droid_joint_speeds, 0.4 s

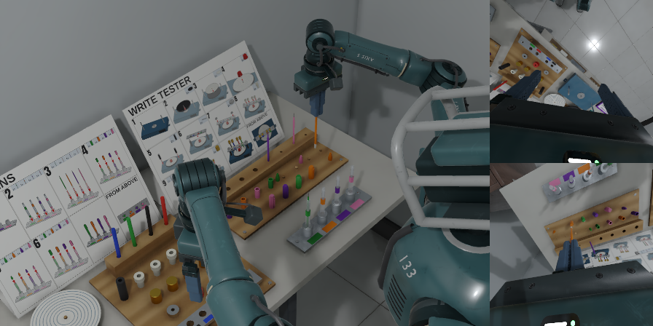R joints 81 84 -61 95 -90 111 -131, 382 -501 1099, 0 -1 -100, 61 79 -1, 2. L joints 126 27 -102 87 -58 97 -122, 453 110 1203, 0 0 -100, 0 100 0, 110. Torso joints 424. Base. Camera 144 819 2134, 23 -71 -67, -96 -27 -4

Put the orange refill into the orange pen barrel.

[0.01, -0.01, 0.12, 0.72, 0.32, 0.07, 0.55, 1.00, 0.00, 0.00, 0.00, 0.00, 0.00, 0.00, 0.00, 0.00, 0.000, 0.000, 0.000, 0.000]
